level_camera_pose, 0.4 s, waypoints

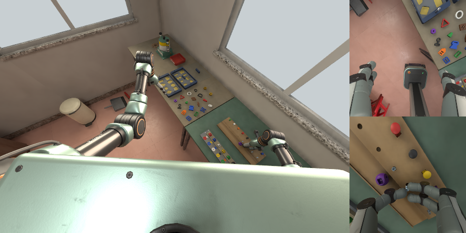R 519 829 193, 0 100 0, 100 0 -3, 0, tips 0 -10 130, 12 8 131, -12 6 130. L -138 591 488, 0 100 0, 100 0 -5, 126, tips 0 75 145, 12 -74 147, -12 -74 147. Base. Camera 852, 0 88 47, 100 0 0
R630707298500600500600500497000t500500500i500500500m500500500 L466648372500600500600500495126t500500500i500500500m500500500 B500500500

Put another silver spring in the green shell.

R617701292500600500600500497000t500501500i500499499 L465648372500600500600500495126
